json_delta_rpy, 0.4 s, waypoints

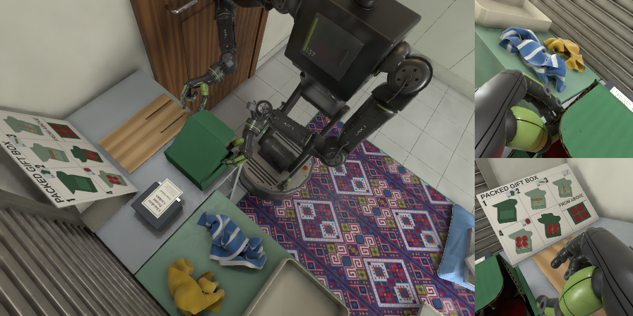R 440 -265 132, 71 51 -48, 67 -70 25, 25, tips 15 19 125, 15 75 125, 6 43 74, -10 40 66, -21 39 59. L 479 -49 95, 84 -36 -42, -39 -92 0, 2, tips 16 -41 123, 24 -58 126, 6 -56 124, -10 -43 56, -22 -42 51. Base. Camera 732 170 872, -34 -22 -91, -71 70 10

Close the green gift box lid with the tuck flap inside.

{"right": {"position": {"x": 0.0, "y": 0.0, "z": 50.0}, "rotation": {"roll": -13.6, "pitch": -3.8, "yaw": 8.8}, "grip": 0.25, "thumb": {"thumb_x": 0.2, "thumb_y": 0.3, "thumb_z": 0.2}, "index": {"index_x": -0.1, "index_y": 0.1, "index_z": 0.0}, "middle": {"middle_x": -0.1, "middle_y": 0.3, "middle_z": 0.4}, "ring": {"ring_x": -0.1, "ring_y": 0.1, "ring_z": -0.7}, "little": {"little_x": 0.3, "little_y": 0.0, "little_z": 0.1}}, "left": {"position": {"x": -1.1, "y": -1.6, "z": -1.9}, "rotation": {"roll": -0.1, "pitch": 0.6, "yaw": -0.6}, "grip": 0.00, "thumb": {"thumb_x": 0.1, "thumb_y": -12.2, "thumb_z": -4.7}, "index": {"index_x": -2.1, "index_y": 10.4, "index_z": -3.7}, "middle": {"middle_x": -0.1, "middle_y": 5.0, "middle_z": -2.0}, "ring": {"ring_x": -0.1, "ring_y": -0.2, "ring_z": -0.3}, "little": {"little_x": 0.6, "little_y": -0.1, "little_z": 0.8}}, "base": {"forward": 0.1, "left": 0.4, "turn_left": 0.0}}
